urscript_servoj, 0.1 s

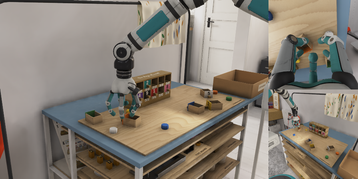R joints -19 53 78 -1 48 13, 665 209 77, 1 -1 -100, 99 13 1, 49, tips 0 -35 147, 33 -11 147, 24 33 147, 12 -17 93, -39 -13 147. Torso joints 655. Base. Camera 83 1043 487, 51 -80 -30, -84 -54 1
servoj([-0.3381, 0.9206, 1.3642, -0.0218, 0.8456, 0.2256])
rq_move(177)
set_thumb([0.000, -0.035, 0.147])
set_index([0.033, -0.011, 0.147])
set_middle([0.024, 0.033, 0.147])
set_ring([0.012, -0.017, 0.093])
set_little([-0.039, -0.013, 0.147])
set_torso([0.655])
set_base([0.000, 0.000, 0.0000])

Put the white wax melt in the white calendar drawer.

servoj([-0.3948, 0.9794, 1.2518, -0.0011, 0.9071, 0.2860])
set_thumb([0.000, -0.035, 0.146])
set_index([0.033, -0.011, 0.146])
set_little([-0.038, -0.013, 0.146])
set_base([0.000, 0.000, 0.0001])
